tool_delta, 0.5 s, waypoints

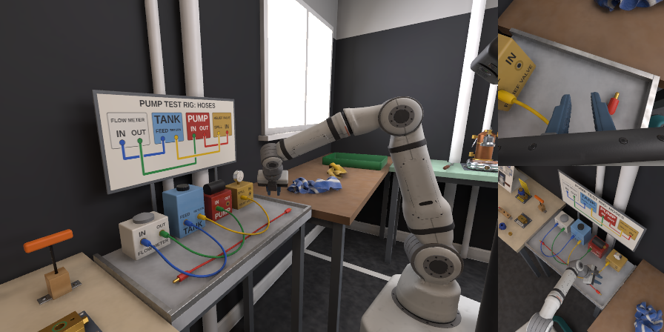R 94 301 923, 10 76 64, 99 1 -16, 27. Camera 391, 0 20 98, 100 2 0

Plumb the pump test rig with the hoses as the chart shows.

R486547500460499548500
